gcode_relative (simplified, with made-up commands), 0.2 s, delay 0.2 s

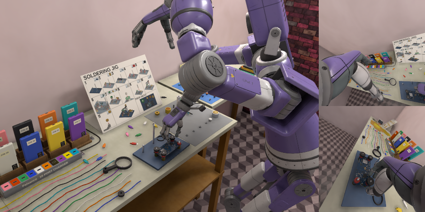R 404 -43 53, 0 0 -100, 76 65 0, 35, tips 13 21 124, 24 71 125, 7 71 125, -10 40 60. L 464 111 541, 0 0 -100, -100 0 0, 96, tips 15 12 123, 21 -106 124, 4 -106 125, -13 -107 122. Base. Camera 281 1041 877, 14 -84 -52, -98 -19 3

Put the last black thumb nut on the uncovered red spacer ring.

T1 G91 G1 X0.1 Y0.0 Z4.0 A0.0 B0.0 C0.0 S36.4
T1 M100 (thumb) 1.1 0.8 0.3
T1 M100 (ring) 0.0 0.6 0.9
